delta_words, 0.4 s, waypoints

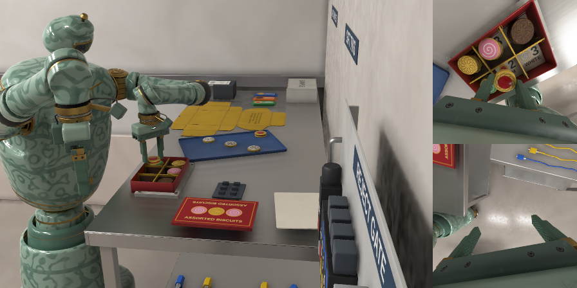R -277 383 861, 0 100 1, 26 1 -96, 110. L -224 574 1426, 1 100 0, -82 1 -58, 46. Base. Camera 651, -1 35 94, 100 3 0

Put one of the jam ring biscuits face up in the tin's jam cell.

R right 0 L left 9 down 5 near 9 tipaway 0 close 2 B500500500
